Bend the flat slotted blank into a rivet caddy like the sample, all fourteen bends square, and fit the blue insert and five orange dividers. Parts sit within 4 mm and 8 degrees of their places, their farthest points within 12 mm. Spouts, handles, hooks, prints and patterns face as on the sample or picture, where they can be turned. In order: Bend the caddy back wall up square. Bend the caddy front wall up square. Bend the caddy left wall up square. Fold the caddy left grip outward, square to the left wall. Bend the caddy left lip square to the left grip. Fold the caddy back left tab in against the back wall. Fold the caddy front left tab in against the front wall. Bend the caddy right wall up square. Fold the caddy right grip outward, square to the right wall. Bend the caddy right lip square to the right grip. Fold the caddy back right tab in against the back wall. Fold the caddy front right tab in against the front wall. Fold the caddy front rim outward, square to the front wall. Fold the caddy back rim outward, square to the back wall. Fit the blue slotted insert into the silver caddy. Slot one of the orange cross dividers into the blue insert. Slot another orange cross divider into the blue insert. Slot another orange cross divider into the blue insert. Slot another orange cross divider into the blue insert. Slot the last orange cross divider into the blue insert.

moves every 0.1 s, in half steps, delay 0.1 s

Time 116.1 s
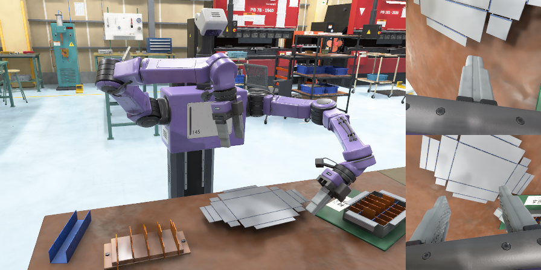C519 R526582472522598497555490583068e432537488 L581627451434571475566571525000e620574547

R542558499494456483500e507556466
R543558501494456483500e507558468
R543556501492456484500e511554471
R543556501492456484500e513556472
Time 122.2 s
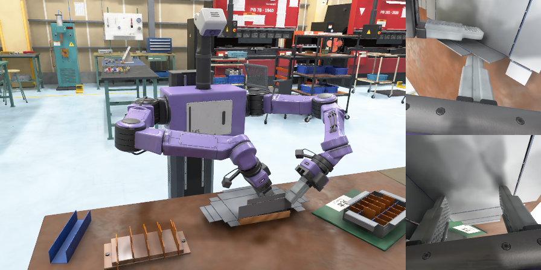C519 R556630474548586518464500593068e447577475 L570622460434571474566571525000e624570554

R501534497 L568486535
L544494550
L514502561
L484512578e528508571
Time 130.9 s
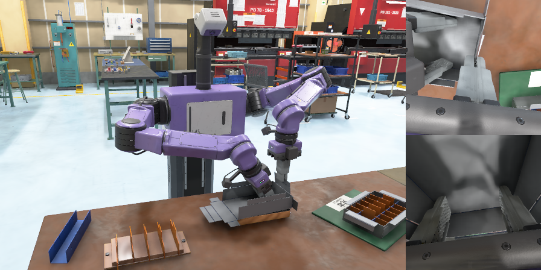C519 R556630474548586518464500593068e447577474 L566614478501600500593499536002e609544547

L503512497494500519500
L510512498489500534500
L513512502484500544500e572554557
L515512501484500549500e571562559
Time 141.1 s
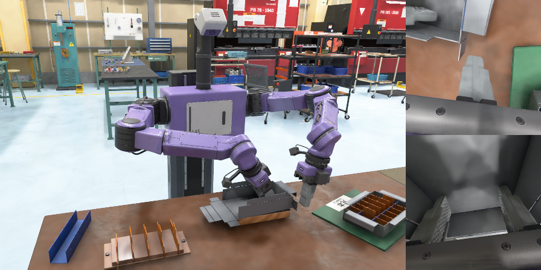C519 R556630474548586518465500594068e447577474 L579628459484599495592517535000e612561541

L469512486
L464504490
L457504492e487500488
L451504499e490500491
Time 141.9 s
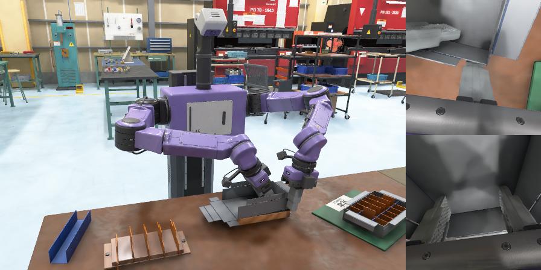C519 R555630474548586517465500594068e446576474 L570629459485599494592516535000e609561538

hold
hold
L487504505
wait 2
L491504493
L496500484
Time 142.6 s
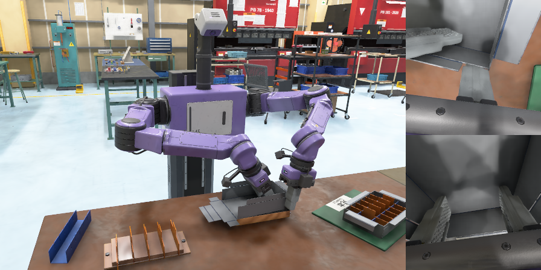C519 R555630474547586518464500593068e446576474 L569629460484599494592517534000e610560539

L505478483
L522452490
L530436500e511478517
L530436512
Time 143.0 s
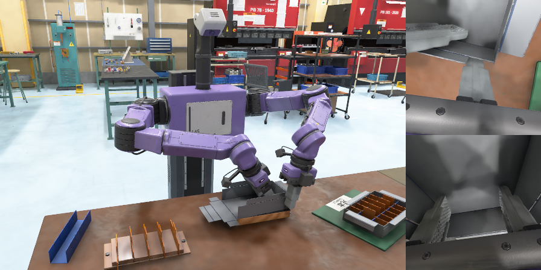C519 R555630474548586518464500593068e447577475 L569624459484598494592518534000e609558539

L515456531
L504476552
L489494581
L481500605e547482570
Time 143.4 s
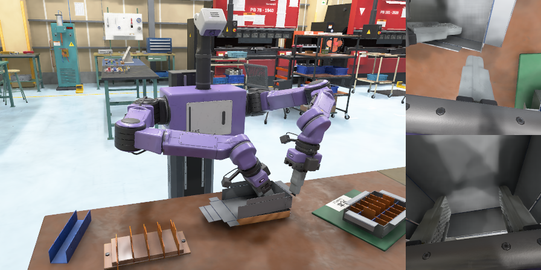C519 R555630474548586518464500593068e447577474 L572616464483598494592518535000e613555544

L476504621e551488581
L474504628e548492585
L476506621e541498579
L478512610
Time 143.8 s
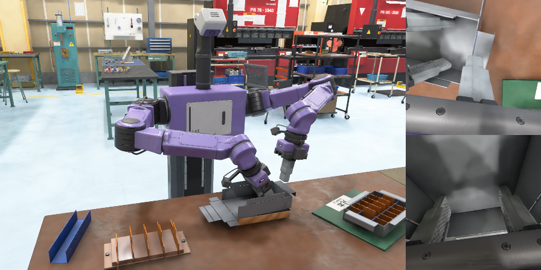C519 R555630474548586518464500593068e447577474 L568616483484598493592518535000e621552557

L484532585
L488554562
L495572534
L498576511e505528492
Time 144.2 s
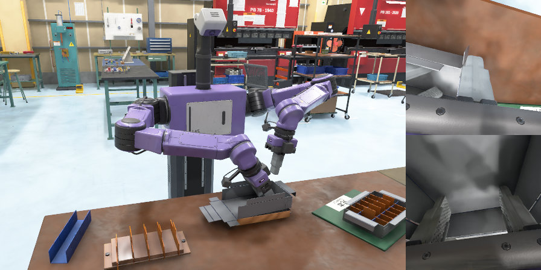C519 R555630474548586518464500593068e447577474 L564619500484598493592518535000e626553567

L490556495e499520479
L478532487e492508471
L472512481e483496466
L468506476e480492463
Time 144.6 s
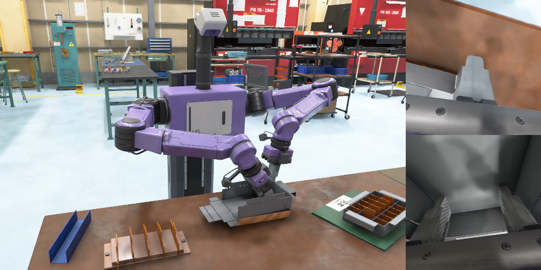C519 R555630474548586518464500593068e447577474 L562629501483598494592518535000e626557565

L469504469e479494461
L469504462
L476504462
L481504464
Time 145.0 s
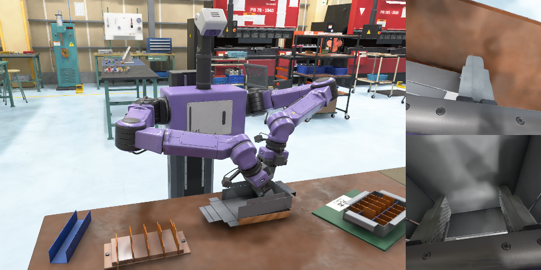C519 R555630474547586518464500593068e447576474 L558629498484599494592517535000e623555559

L492502467
L500502470
L502502476
hold
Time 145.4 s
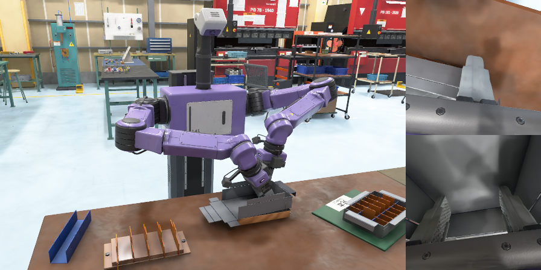C519 R555630474547586518464500593068e447577474 L555629494484599495592517535000e621555555

hold
L501502485
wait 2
R503512503 L494502496
R499486503 L491498505
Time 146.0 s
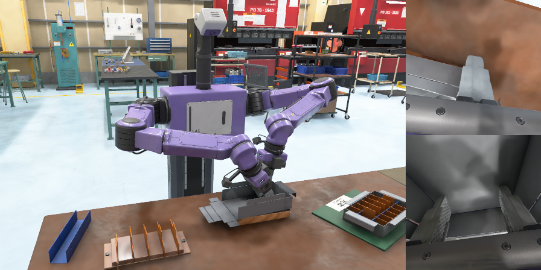C519 R555630474547586518464500593068e447577474 L556629493484599495592517535000e621555555

R484454497e479478501 L493474511500500500500
R466420489e465470502 L501446515
R445406484 L505422513
R437418480502504499500 L505422509498502501500e503476525
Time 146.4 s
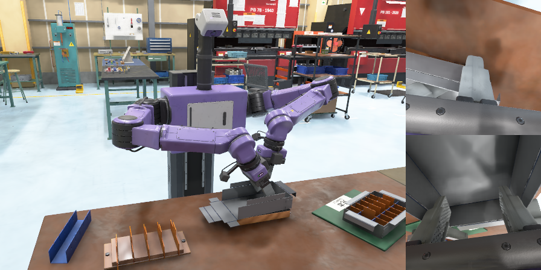C519 R552622472547587518464500593068e444574475 L555624495484598494592517535000e621553556

R446448479508516504500 L502442495496512499500e503490514
R457476482515530507468 L499466485492526501500
R465496485519538510500 L494484479487538500500
R463504486521542510500 L491494476485544501540
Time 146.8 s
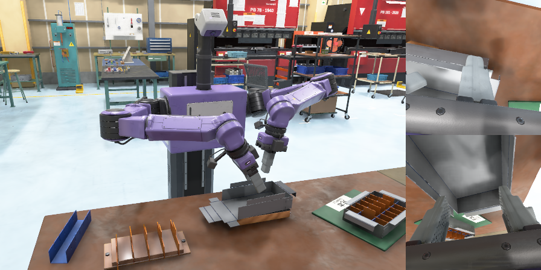C519 R543614469547587517477493597038e435568476 L555614494482598492595519523000e621551559

R458508485521542510500 L489496474484546502540
R456512484521542510500 L487498471483548500540
R455514482519542512500 L487498471483548500532
R455516482519542512500e467498508 L489498470483546500500e500524483
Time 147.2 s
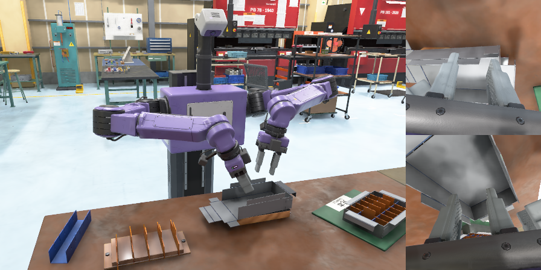C519 R535615466546588516503481598036e429566478 L553614489480597488598520494062e621553557

R455514482521542511500 L489498470484546502500e500526483
R455514482521544510500 L489498470485546501500e500528483
R455514482521544510500 L487498471485546501500
R453514483519542510500 L487498471484546502500
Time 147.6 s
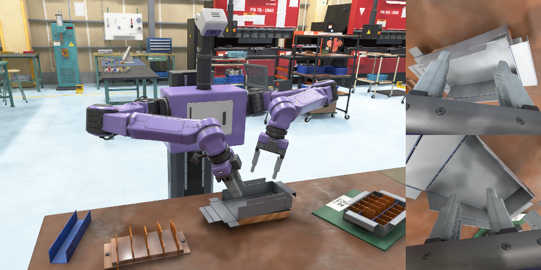C519 R528618463544588515529470591036e423566479 L551613484475596486592519466062e621557554

R453514483521542510500 L486498473484546502500
R456514484521542510500 L488496472483546500500
R456514484521542510500 L488498472483546500500
R455514482519542510500 L487496471483546500500e496526482
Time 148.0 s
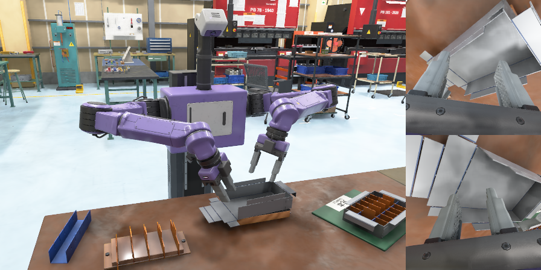C519 R520620461543589514552463577036e418565481 L549612479471594484579515441062e620560551

R453514483519542512500 L488498472484546502500
R454514485521542511500 L488496472484546502500
R456514484521542510500 L488498472484546502500
R455514482521542510500e476506511 L486498473483548500500
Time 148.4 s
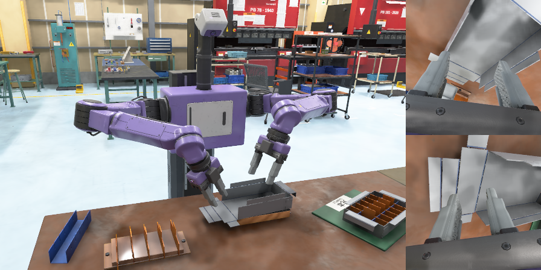C519 R513622458541590515569459560036e415564483 L547612475466593484563509423062e619564549

R455512482519542510500 L486498473483548500500
R456512484519540510500 L487498475484544502500
R469510490514528508500 L491498482490530502500
hold
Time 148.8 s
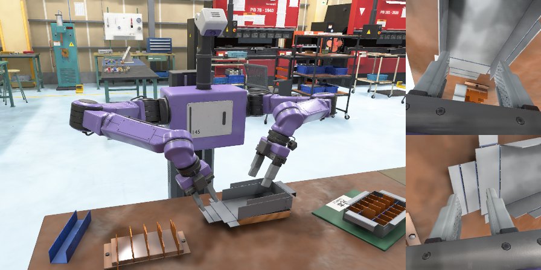C519 R505624455540591515584458535036e410564486 L545612470461591485538501407062e617567545

hold
hold
R500500500500500500500
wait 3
L499498503
L499498504
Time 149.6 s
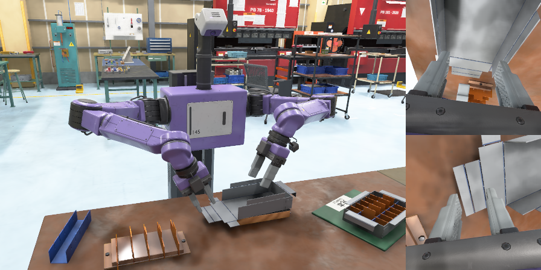C519 R505625455539591515585458532036e410564486 L545612470461591485536501407062e617568544

hold
hold
hold
L498502501e499510496
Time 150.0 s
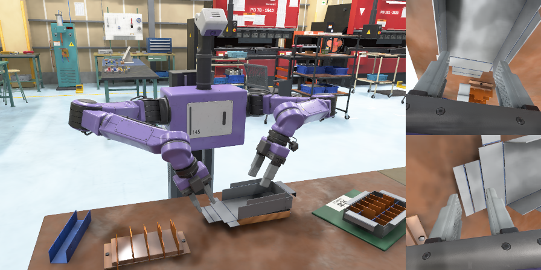C519 R505625455539591515585458532036e410564486 L545611470461591485536501407062e617567545

R502506499 L495520498498502501500
R504514501 L490544495
R504522501 L486572492
R504524501 L485586493498500501500
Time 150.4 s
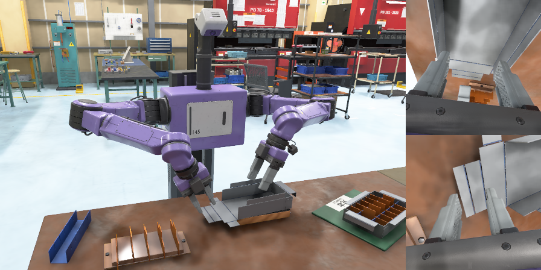C519 R505626455539591515585458532036e410564485 L543615470461591485535500406062e617570544

R504526501 L489584493e497542492
R505528502 L492568496
R505528502 L497550499
R503524501 L498538501
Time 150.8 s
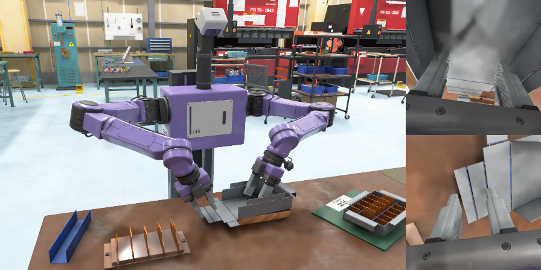C519 R506631455539591515585458532036e411565485 L542629469460591485535500406062e616576543

R503516501 L500530500
L501530502
L500532500
hold
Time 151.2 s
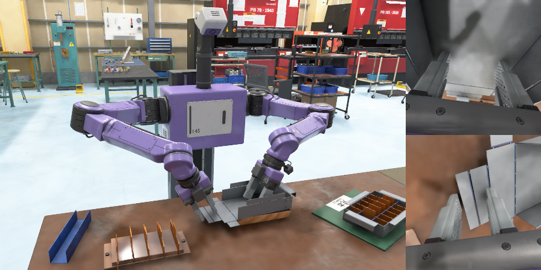C519 R506633456539591515585458533036e411566484 L542631469460590484536500407062e616577543

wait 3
R502502493
hold
R502502493
R502502493
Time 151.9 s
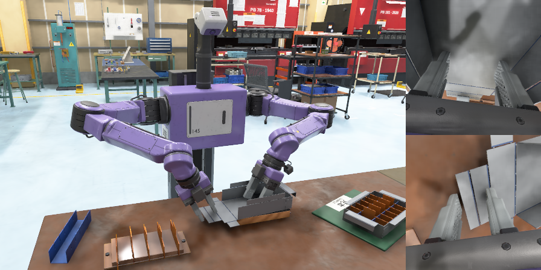C519 R506633455540591515585458533036e412566484 L542631469460590484536500407062e616578543

hold
hold
hold
R506502498e502506499
R511498500
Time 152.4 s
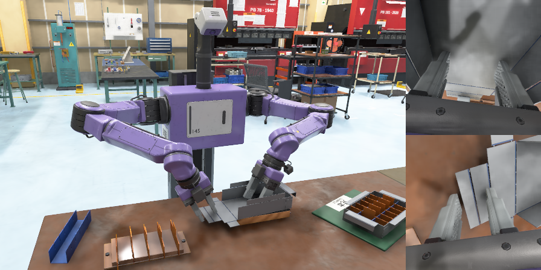C519 R506633455540591515585458533036e412566484 L542631469460590484536500407062e616578543

R513488502
R511476500
R510466498
R513454502
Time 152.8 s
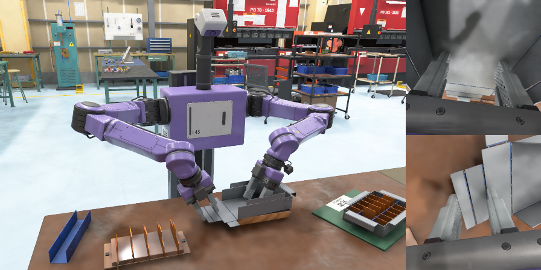C519 R507632456539591515585458533037e412566484 L542631469460590484536500407062e616578543

R520448503500500500500
R528444507499500503500
R538446510497500510500e533466492
R545450513493500515500e549460489
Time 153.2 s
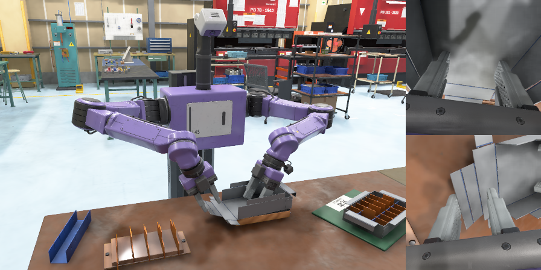C519 R509624456538591515585459533038e414562484 L542631469460590484536500407062e616578543

R552460515491500522500e565454487
R557468517489500528500e581448488
R560480519488500532500e594448489
R560488519487500535500
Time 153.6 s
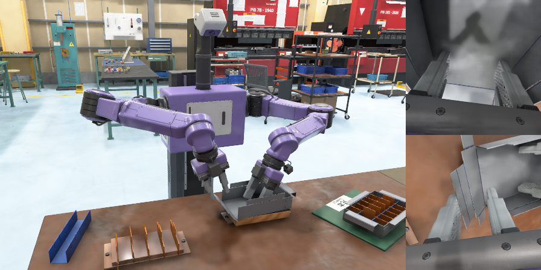C519 R516615459524597509590474535037e427552482 L542631469460590484536500407062e616578542

R550500516485500535500
R540508511487500535463
R525512506491500522500 L500532500
R515512501496500512500
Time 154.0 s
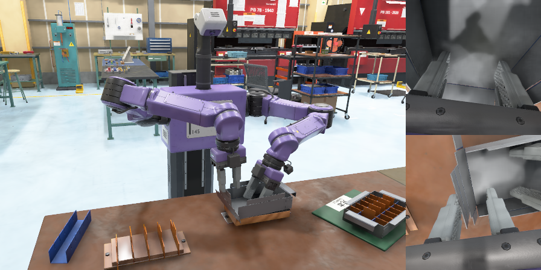C519 R523613462503600500593497536007e443545482 L542631469460590484536500407062e616578542

R510512498
R508512497501500497500
R501512496506500483500
R494512494514500467500
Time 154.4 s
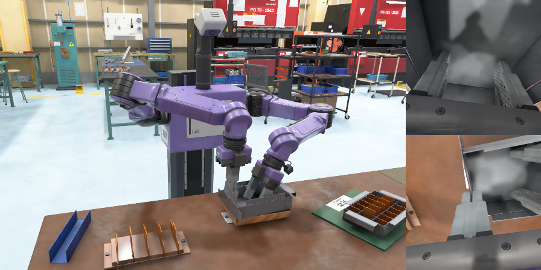C519 R524613462499600499593501536001e445544483 L542631469460590484536500407062e616578543

R490512491518500457500e406554487
R488512491519500453500
R490512491519500453500
R490512491520500455500
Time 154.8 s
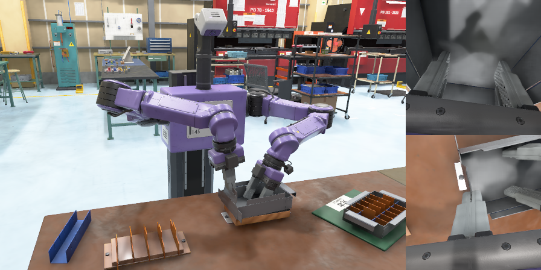C519 R523613461523597508590475535000e429553481 L542631469459590484536500407062e616578543

R490512491518500455500
R490512491518500455500
R491512493518500457500
R493512492518500457500
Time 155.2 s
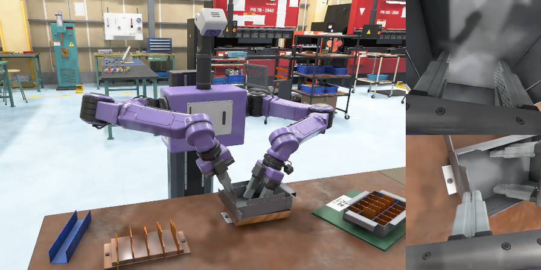C519 R522614461546587517581451532000e419560482 L542631469459590484536500407062e616578543

R493514492518500457500e447562517
R493514492518500455500e453564517
R493514492518500457500e461562516
R493512492518500457500
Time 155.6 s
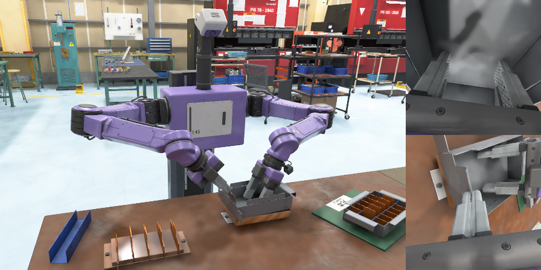C519 R521614461567570525565428526000e410570485 L542631469459590484536500407062e616578543

R493512492518500457500
R493512492517500460500
R495512493511500472500
hold
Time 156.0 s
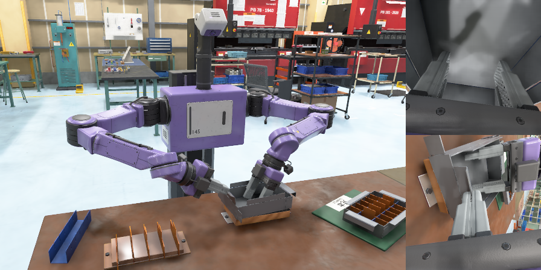C519 R519614460584544532541410516000e404580488 L542631469459590484536500407062e616578543

R498510494503500497500
hold
hold
hold
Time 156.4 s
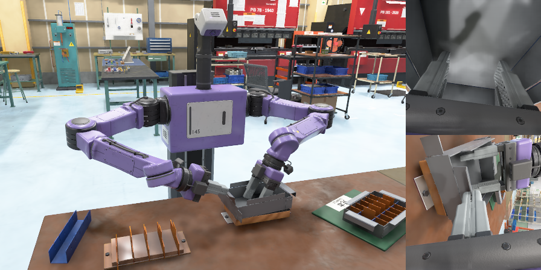C519 R519615460586540532537408514000e404581488 L542631469459590484536500407062e616578543

R498510494501500502513
hold
hold
hold
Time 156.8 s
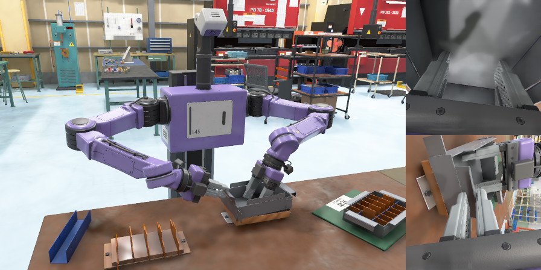C519 R519615460586540533538409514013e404581488 L542631469460590484536500407062e616578543

R493496492
R476488487
R468482482498500507500
R473482484494500517500
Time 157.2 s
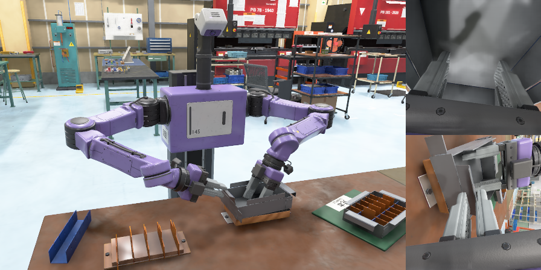C519 R516613459585541532538409515013e402580489 L542631469460590484536500407062e616578543

R488484490489500529500
R501486496486500537500
R510488498484500544500
R513490500483500547500e537454478
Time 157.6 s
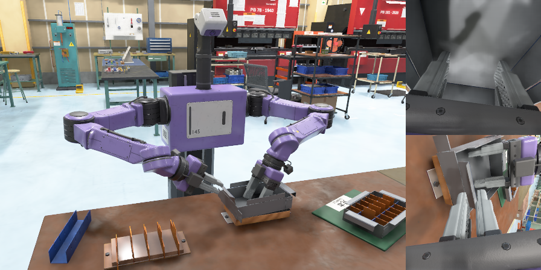C519 R514611458576559529555419521013e403574488 L542631469460590484536500407062e616578543

R515492499483500547500
R515498499483500547500
R517504500483500547500
R518508502481500547500
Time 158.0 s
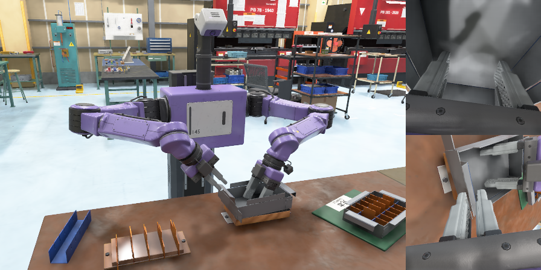C519 R516609459559577523572437528013e409568486 L542631469460590484536500407062e616578543

R520510501481500547500
R520510501483500547500e574450482
R520510503483500547500
R520510503482500545500
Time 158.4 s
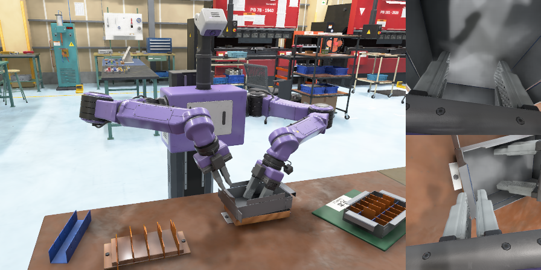C519 R520611460533594512588465534013e423556481 L542631469460590484536500407062e616578543

R518510502482500545500
R515510499482500545500
R513514500485500540500
R513526500489500529500
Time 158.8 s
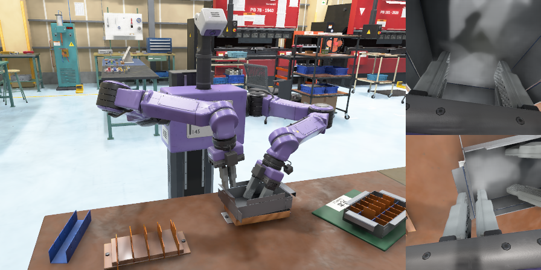C519 R522612461507600502593492536013e438547481 L542631469460590484536500407062e616578543

R510534498494500517500e539500496
R503534497
R495530493
R488534491
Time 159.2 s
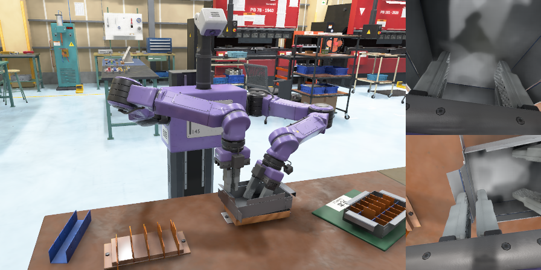C519 R523615462500600498593501536013e443547481 L542631469460590484536500407062e616578542

R485542488
R485548488
R490552491
R498554494
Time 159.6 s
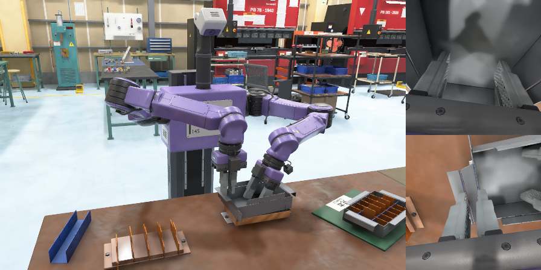C519 R520617460499600498593502536015e441547481 L542631469460590484536499407062e616578542

R506548498503500497500
hold
hold
hold
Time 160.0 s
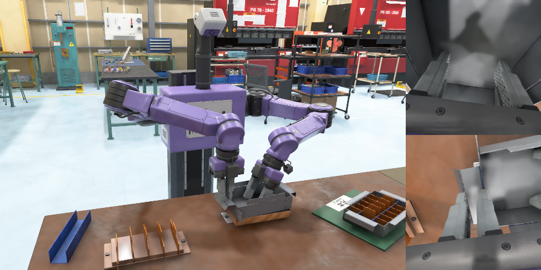C519 R519621460499600499593502536015e441549480 L542631469460590484536500407062e616578542

R511510500
R511498500e496504499
R511494500
R511494500501500497540
R506498498501500497540
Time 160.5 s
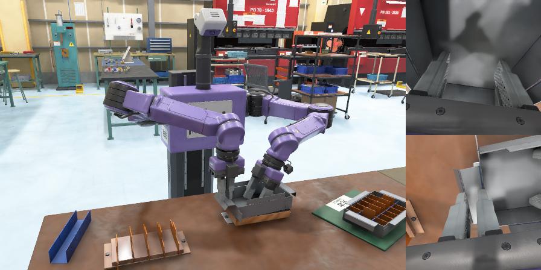C519 R520620460499600499593501536014e441549480 L542631469460590484536500407062e616578543

R502504495502500499537
R500516494501500502500
R498528494499500504500 L500532500
R499536496
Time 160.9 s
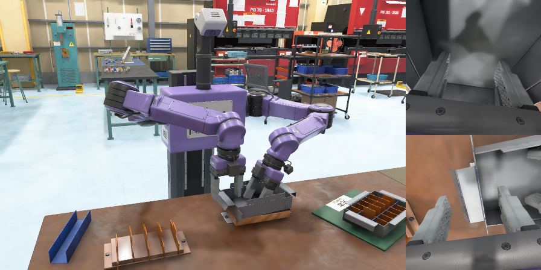C519 R520621460499600499593501536065e441550480 L542631469460590484536500407062e616578543

R501538496
R503530497
R502520495500500500474 L500532500
hold
